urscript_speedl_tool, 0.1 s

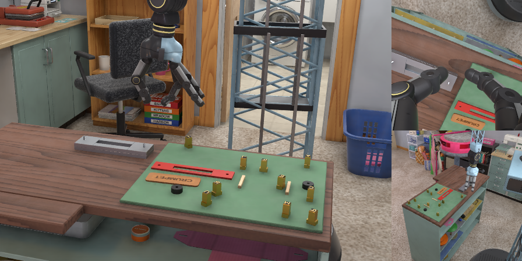R -99 426 1396, -10 99 1, 99 10 5, 26, tips 0 -26 176, 30 125 157, 0 23 178, -30 121 160. Camera 1359, 1 35 94, 100 -3 0

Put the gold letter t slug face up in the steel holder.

speedl(in_tool([-0.035, 0.052, 0.017, -0.02, 0.00, -1.10]), a=5)
rq_move(212)
set_thumb([0.000, 0.000, 0.000])
set_index([0.000, 0.000, 0.000])
set_middle([0.000, 0.000, 0.000])
set_ring([0.000, 0.000, 0.000])
